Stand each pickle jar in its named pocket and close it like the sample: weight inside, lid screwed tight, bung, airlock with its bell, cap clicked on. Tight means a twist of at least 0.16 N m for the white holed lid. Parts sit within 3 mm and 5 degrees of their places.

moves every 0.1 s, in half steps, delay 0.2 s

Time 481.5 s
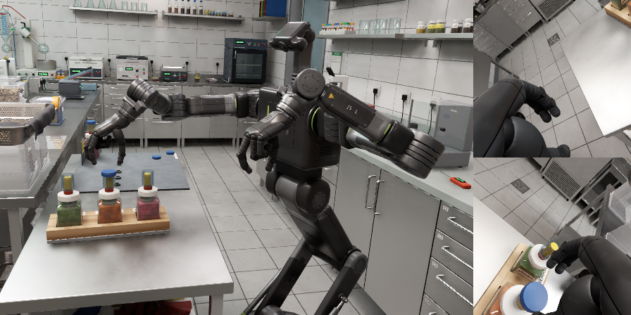C515 R409585553499600498406498467059t515510624i524583625m507584626r490540566l478539559e445558638 L517568494500600499595500532037t515479625i524427625m507427625r490460566l479461559e610555494

hold
hold
hold
hold
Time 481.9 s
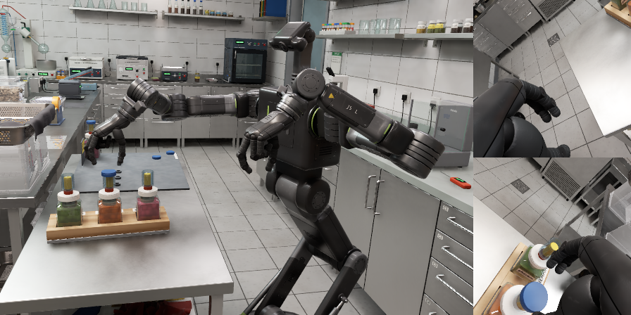C515 R409585553499600498406498467059t515510624i524583625m507584626r490540566l478539559e445558638 L517568494500600499595500532037t515479625i524427625m507427625r490460566l479461559e610555494

hold
hold
hold
hold
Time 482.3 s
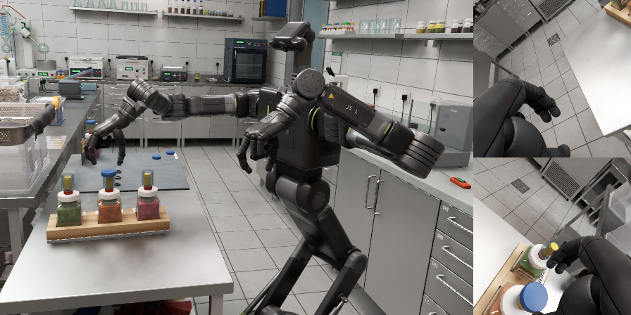C515 R409585553499600498406498467059t515510624i524583625m507584626r490540566l478539559e445558638 L517568494500600499595500532037t515479625i524427625m507427625r490460566l479461559e610555494

hold
hold
hold
hold
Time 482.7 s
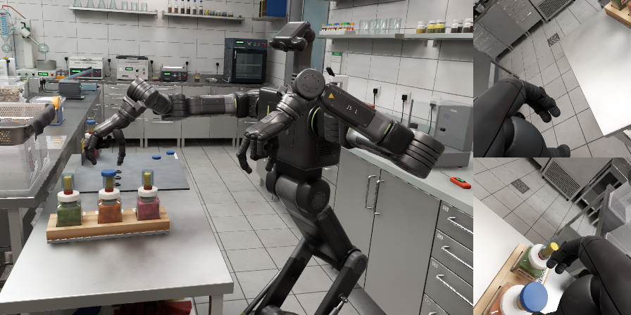C515 R409585553499600498406498467059t515510624i524583625m507584626r490540566l478539559e445558638 L517568494500600499595500532037t515479625i524427625m507427625r490460566l479461559e610555494

hold
hold
hold
hold
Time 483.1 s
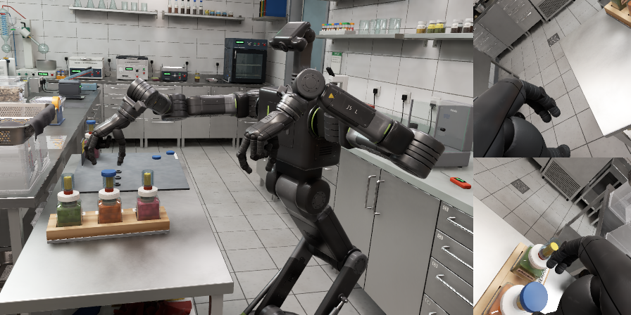C515 R409585553499600498406498467059t515510624i524583625m507584626r490540566l478539559e445558638 L517568494500600499595500532037t515479625i524427625m507427625r490460566l479461559e610555494

hold
hold
hold
hold
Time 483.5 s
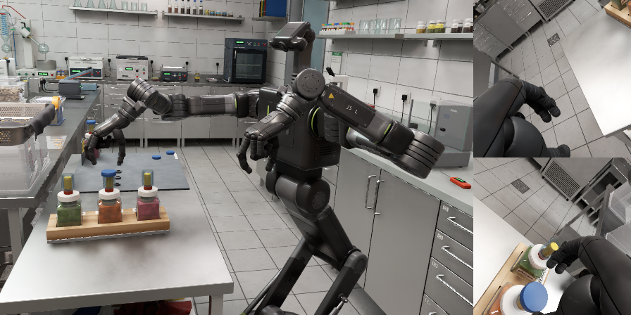C515 R409585553499600498406498467059t515510624i524583625m507584626r490540566l478539559e445558638 L517568494500600499595500532037t515479625i524427625m507427625r490460566l479461559e610555494

hold
hold
hold
hold
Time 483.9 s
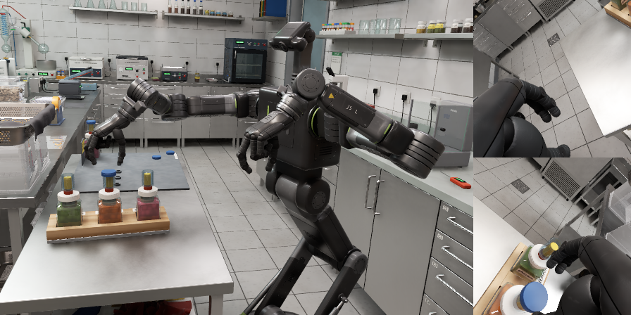C515 R409585553499600498406498467059t515510624i524583625m507584626r490540566l478539559e445558638 L517568494500600499595500532037t515479625i524427625m507427625r490460566l479461559e610555494

hold
hold
hold
hold
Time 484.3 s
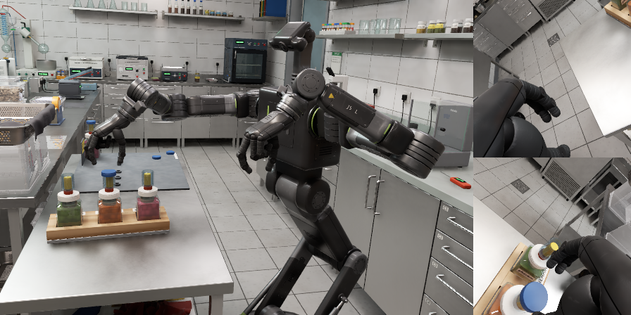C515 R409585553499600498406498467059t515510624i524583625m507584626r490540566l478539559e445558638 L517568494500600499595500532037t515479625i524427625m507427625r490460566l479461559e610555494

hold
hold
hold
hold
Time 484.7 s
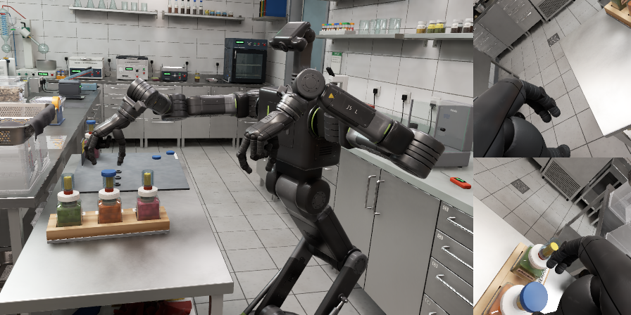C515 R409585553499600498406498467059t515510624i524583625m507584626r490540566l478539559e445558638 L517568494500600499595500532037t515479625i524427625m507427625r490460566l479461559e610555494

hold
hold
hold
hold
